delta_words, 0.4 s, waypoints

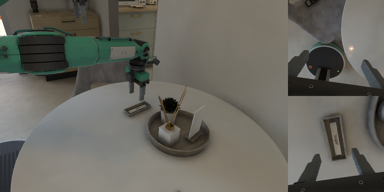R -10 465 745, 0 100 1, 63 0 -78, 65. L -283 193 950, 0 100 0, 50 0 -87, 110. Camera 1308, 3 54 84, 100 -5 0

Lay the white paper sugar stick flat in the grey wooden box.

R left 12 up 28 near 11 tipaway 0 L right 0 tipaway 0
